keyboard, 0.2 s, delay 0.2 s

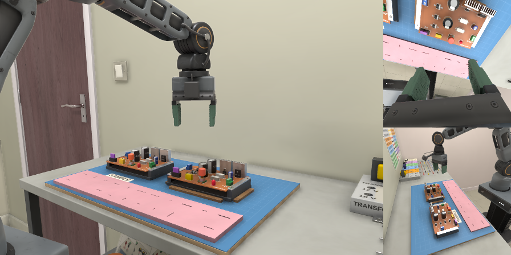R 6 105 711, 0 100 0, 99 0 -14, 72. Base. Camera 306, 0 17 99, 100 1 0

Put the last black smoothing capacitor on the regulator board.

> a3 s7 e8 z22
